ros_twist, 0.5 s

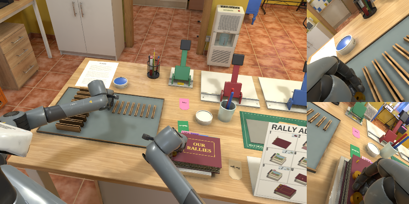R 568 -121 92, -2 -1 -100, 100 3 -2, 29, tips 17 24 123, 26 70 124, 6 70 124, -13 40 66. L 715 329 25, 0 2 -100, -91 -41 -1, 15, tips 17 -30 123, 25 -59 125, 6 -62 125, -13 -41 58. Base. Camera 12 -329 870, 66 37 -65, 50 -86 3

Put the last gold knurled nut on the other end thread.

right_twist: {linear: {x: -0.002, y: -0.005, z: 0.000}, angular: {x: 0.02, y: -0.01, z: 2.06}}
right_gripper: {position: 0.030}
right_thumb: {thumb_x: 0.000, thumb_y: 0.000, thumb_z: 0.000}
right_index: {index_x: 0.000, index_y: 0.000, index_z: 0.000}
right_middle: {middle_x: 0.000, middle_y: 0.000, middle_z: 0.000}
right_ring: {ring_x: 0.000, ring_y: 0.000, ring_z: 0.000}
left_twist: {linear: {x: 0.000, y: 0.000, z: 0.000}, angular: {x: 0.00, y: 0.00, z: 0.00}}
left_gripper: {position: 0.000}
left_thumb: {thumb_x: 0.000, thumb_y: 0.010, thumb_z: 0.004}
left_index: {index_x: 0.000, index_y: -0.002, index_z: 0.000}
left_middle: {middle_x: 0.000, middle_y: -0.004, middle_z: 0.000}
left_ring: {ring_x: 0.000, ring_y: -0.003, ring_z: -0.003}
cmd_vel: {linear: {x: 0.000, y: 0.000}, angular: {z: 0.000}}
